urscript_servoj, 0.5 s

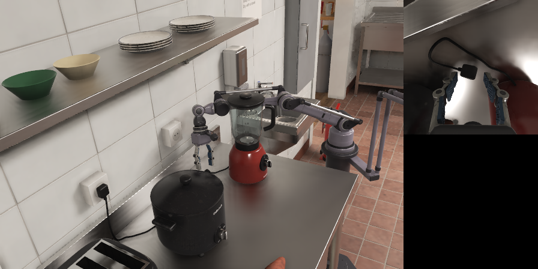R joints 3 63 87 16 90 59, 670 34 969, 2 27 -96, -88 -45 -15, 58. Camera 887 1356 1820, -14 -87 -47, -97 21 -9
servoj([0.0465, 1.1021, 1.5143, 0.2789, 1.5626, 1.0379])
rq_move(116)

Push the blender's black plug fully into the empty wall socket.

servoj([0.0223, 1.1527, 1.5070, 0.2577, 1.5712, 0.8284])
